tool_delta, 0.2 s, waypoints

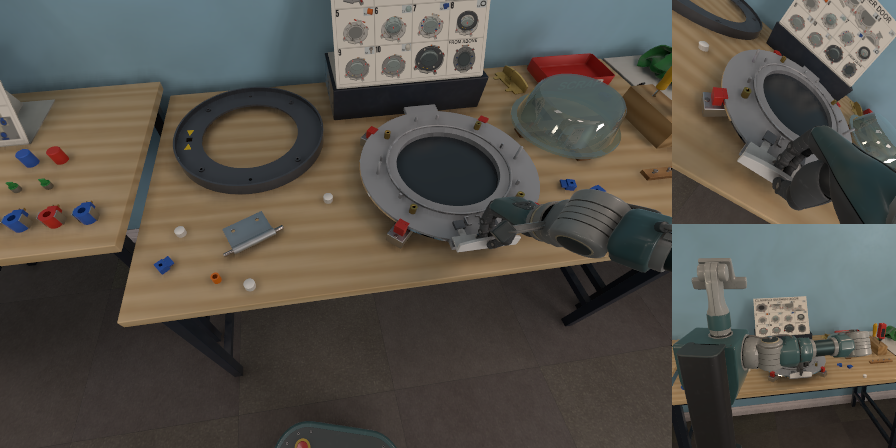R 304 560 350, -1 100 -2, -14 2 99, 2, tips 15 38 124, 23 55 125, 6 55 125, -10 42 56, -22 42 51. Base. Camera 1441, 0 82 57, 100 0 0

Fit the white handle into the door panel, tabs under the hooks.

R500506500500500500498t501515494i498492497m500493497r500500500l500500500 B500500500
